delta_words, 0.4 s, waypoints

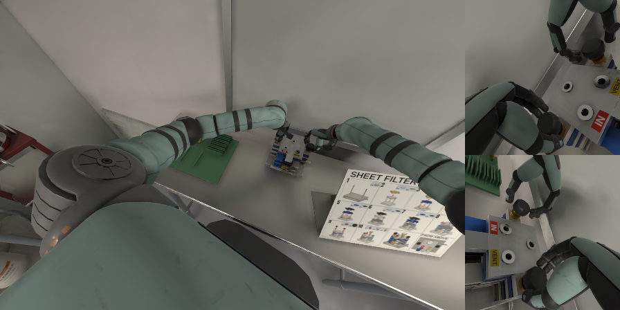R 333 511 423, 2 100 -1, -33 2 94, 38, tips 13 15 104, 18 65 105, 3 65 105. L 211 511 475, 0 100 0, -66 0 -75, 39, tips 13 -14 104, 18 -65 106, 3 -65 105. Base. Head 33 54. Camera 673, 0 81 59, 100 0 0

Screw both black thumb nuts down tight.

R right 1 near 1 ccw 22 tipleft 1 close 13t500507500i500494500m501493500 L right 2 ccw 22 close 15t500492500i500510500m500506500 B500500500 E500500
